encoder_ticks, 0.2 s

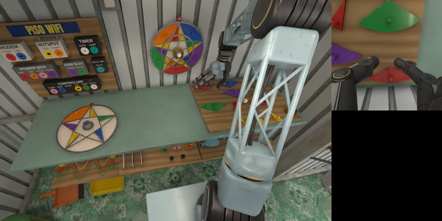R joints 27 30 7 96 -4 54 -101, 697 -250 109, 0 1 -100, 13 99 1, 30, tips 0 -28 176, 30 125 157, 0 26 178, -30 123 159. Torso joints 334. Base. Camera 17 188 723, 65 -13 -75, -19 -98 0
2353,2394,2127,3140,2006,2666,897,30,0,-28,176,30,125,157,0,26,178,-30,123,159,334,0,0,2048

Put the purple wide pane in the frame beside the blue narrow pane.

2357,2433,2060,3072,2040,2691,859,31,0,-28,176,30,125,157,0,26,177,-30,125,157,335,0,0,2048
